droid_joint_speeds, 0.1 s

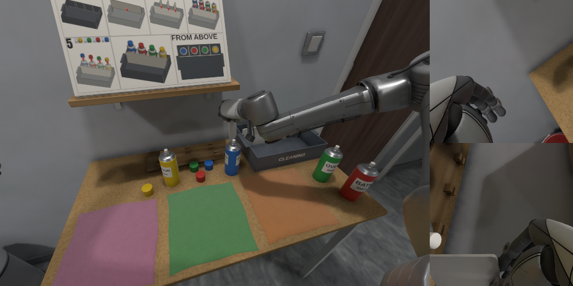R joints 95 73 -109 121 15 -47 47, 706 -251 191, 61 -43 -66, 62 78 7, 0, tips 17 43 133, 26 57 136, 6 58 136, -11 51 131. L joints 106 105 -92 123 -100 71 -131, 488 397 249, -3 14 -99, -99 -15 1, 69, tips 12 -8 134, 25 -93 135, 6 -93 135, -11 -94 131. Torso joints 603. Base. Head -15 38. Camera 138 -22 544, 76 -20 -62, -26 -97 0

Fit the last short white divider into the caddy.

[-0.02, 0.32, 0.02, -0.18, -0.04, 0.82, -0.36, 1.00, 0.000, 0.001, 0.010, 0.000, 0.000, 0.000, 0.000, 0.000, 0.000, 0.000, 0.000, 0.000, 0.00, 0.00, 0.00, 0.00, 0.00, -0.01, 0.00, 0.33, 0.000, 0.000, 0.000, 0.000, 0.000, 0.000, 0.000, 0.000, 0.000, 0.000, 0.000, 0.000, 0.000, 0.000, 0.000, 0.00, 0.00, 0.00]
